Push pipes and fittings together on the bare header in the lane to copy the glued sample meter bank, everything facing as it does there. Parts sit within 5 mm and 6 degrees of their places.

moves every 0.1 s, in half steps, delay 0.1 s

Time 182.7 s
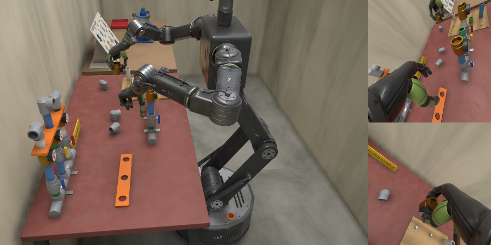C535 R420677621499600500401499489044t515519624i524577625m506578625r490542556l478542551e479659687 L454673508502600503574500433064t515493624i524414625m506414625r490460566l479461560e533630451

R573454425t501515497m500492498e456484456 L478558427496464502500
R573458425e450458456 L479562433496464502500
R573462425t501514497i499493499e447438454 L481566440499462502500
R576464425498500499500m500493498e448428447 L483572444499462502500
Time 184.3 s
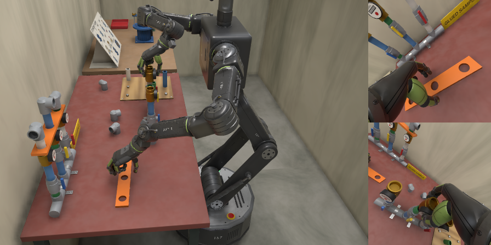C535 R464664576498600499401498490044t515519624i524577625m506578625r490543556l478542551e456620647 L445723478500600500600500508064t515493624i524414625m506414625r490460566l479461560e531640452

hold
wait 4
R502496504
L502496504
R502498504
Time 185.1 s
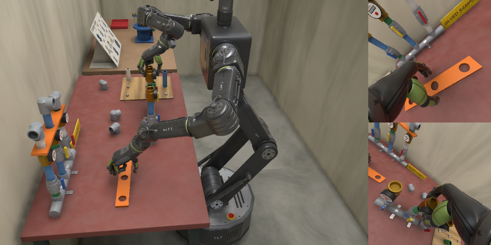C535 R464664576498600499401498490044t515519624i524577625m506578625r490543556l478542551e456620647 L445723477500600500600500508064t515493624i524414625m506414625r490460566l479461560e531640452

hold
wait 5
R503498502
R502504501e501492498
R502508501500498500500e501486506
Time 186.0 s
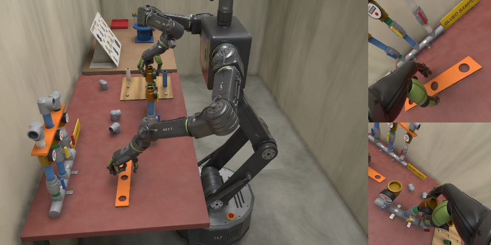C535 R464664576498600499401498490044t515519624i524577625m506578625r490543556l478542551e456620647 L445723478500600500600500508064t515493624i524414625m506414625r490460566l479461560e531640452

R502508501e501486506
R503506502500498500500e501486506
R503508502e500490503
R502508501498498499500e503488502
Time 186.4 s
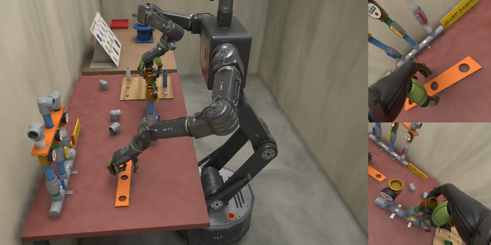C535 R464666576498600499401498488044t515519624i524577625m506578625r490543556l478542551e456618647 L445723478500600500600500508064t515493624i524414625m506414625r490460566l479461560e531640452

R502508501e503486502
R502506501e502488501
R503506502
R503506502
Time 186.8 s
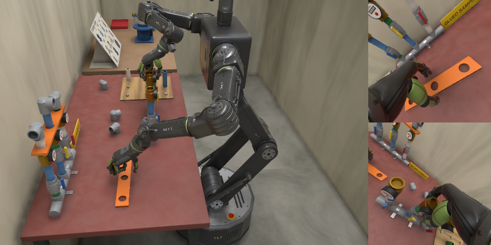C535 R464669575499600499401499487044t515519624i524577625m506578625r490543556l478542551e457615648 L445723478500600500600500508064t515493624i524414625m506414625r490460566l479461560e531640452

R502508504
R500508503
R502508501
R503506502
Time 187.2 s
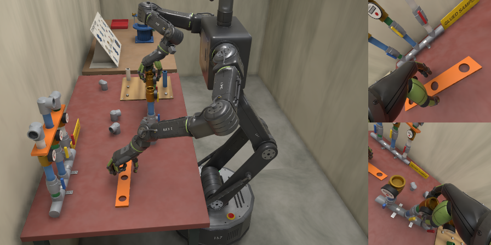C535 R464671575499600499401499487044t515519624i524577625m506578625r490543556l478542551e457616648 L445723478500600500600500508064t515493624i524414625m506414625r490460566l479461560e531640452

R503506502
R503506502
R502508501
R500508503
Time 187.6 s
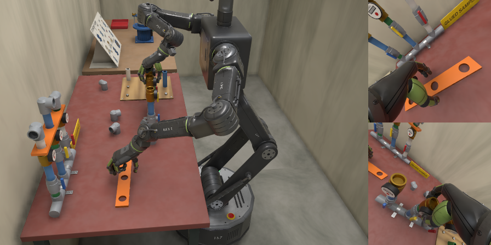C535 R465673575499600499401499487044t515519624i524577625m506578625r490543556l478542551e456618648 L445723478500600500600500508064t515493624i524414625m506414625r490460566l479461560e531640452

R502506504
R503496502t502516497i498492499m500492498
Rt502517497i498491499m500491498
hold
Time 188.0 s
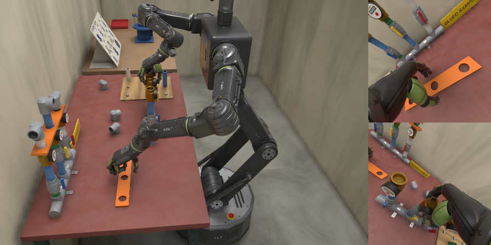C535 R465673575499600499401499487044t515519624i524577625m506578625r490543556l478542551e456618648 L445723478500600500600500508064t515493624i524414625m506414625r490460566l479461560e531640452

hold
hold
hold
hold
R500498503 L502502501
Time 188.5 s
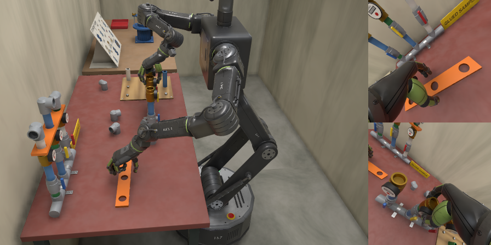C535 R465673575499600499401499487044t516519624i523577625m506577625r490543556l478542551e456618647 L445723478500600500600500508064t515493624i524414625m506414625r490460566l479461560e531640452

Rt500516497i499492499m500492499 L500506500
L500508500
L500508500t500498500
L502508501t500493500i500503500m500502500r500500499l500500499
